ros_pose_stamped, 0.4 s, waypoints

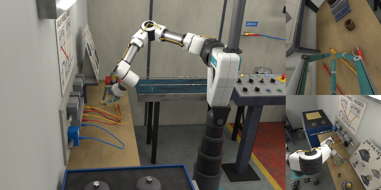R 622 -253 918, 54 -47 -70, -52 47 -71, 17, tips 0 -18 199, 11 7 200, -11 7 199. Base. Camera 427 1265 1656, -2 -91 -41, -100 0 4
pose: {position: {x: 0.6222, y: -0.2528, z: 0.9184}, orientation: {x: -0.377, y: 0.841, z: -0.353, w: 0.161}}
gripper: {position: 0.0166}
thumb: {thumb_x: 0.0000, thumb_y: -0.0180, thumb_z: 0.1993}
index: {index_x: 0.0112, index_y: 0.0068, index_z: 0.1997}
middle: {middle_x: -0.0111, middle_y: 0.0066, middle_z: 0.1993}
base: {forward: 0.0000, left: 0.0000, turn_left: 0.000}

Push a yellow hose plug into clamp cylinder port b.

pose: {position: {x: 0.6238, y: -0.2548, z: 0.9117}, orientation: {x: -0.374, y: 0.843, z: -0.353, w: 0.160}}
gripper: {position: 0.0172}
thumb: {thumb_x: 0.0000, thumb_y: -0.0172, thumb_z: 0.1991}
index: {index_x: 0.0118, index_y: 0.0067, index_z: 0.1998}
middle: {middle_x: -0.0108, middle_y: 0.0067, middle_z: 0.1989}
base: {forward: 0.0000, left: -0.0001, turn_left: 0.000}
